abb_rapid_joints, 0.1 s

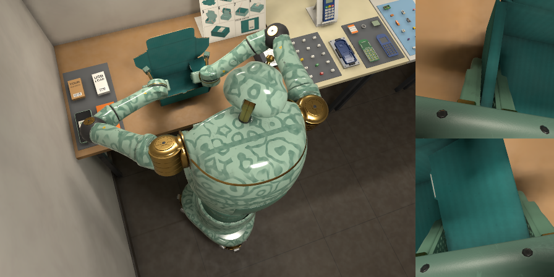R joints 104 7 -124 103 -154 79 -86, 519 -16 834, 57 0 -82, -3 -100 -1, 70. L joints 72 49 -88 117 56 -85 102, 524 200 826, 56 -1 -83, -1 -100 0, 10. Torso joints 276. Base. Camera -213 252 2046, 32 -15 -93, -32 -95 4
T_ROB_R: MoveAbsJ [104.5,7.3,-123.5,103.2,-153.8,78.7,-86.4], vmax, fine, tool0;
T_ROB_R: g_MoveTo 69.5;
T_ROB_L: MoveAbsJ [72.4,49.0,-87.9,117.2,55.9,-84.8,102.1], vmax, fine, tool0;
T_ROB_L: g_MoveTo 9.9;
Set_torso [276.4];
Set_base [0.0,0.0,0.0];

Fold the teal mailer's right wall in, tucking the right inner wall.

T_ROB_R: MoveAbsJ [103.6,7.1,-124.5,102.1,-154.4,78.9,-85.9], vmax, fine, tool0;
T_ROB_R: g_MoveTo 66.2;
T_ROB_L: MoveAbsJ [71.3,50.4,-88.3,117.0,52.9,-81.2,100.0], vmax, fine, tool0;
T_ROB_L: g_MoveTo 8.4;
